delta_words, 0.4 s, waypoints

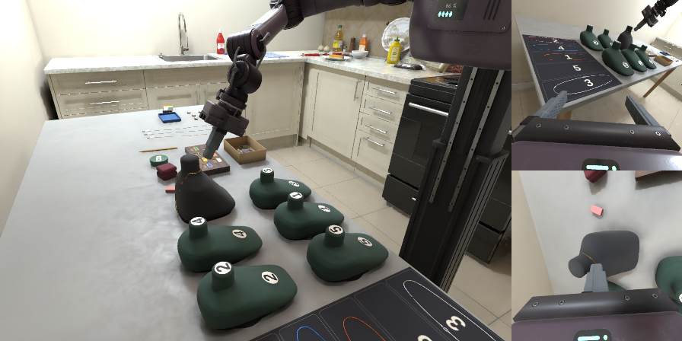R -114 310 700, -43 87 -24, 76 49 42, 0. L 466 408 336, -90 36 26, 19 -21 96, 110. Camera 1247, 1 45 89, 100 -2 0

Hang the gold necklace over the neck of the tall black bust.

R right 21 down 40 away 12 cw 1 L near 1 tipaway 0
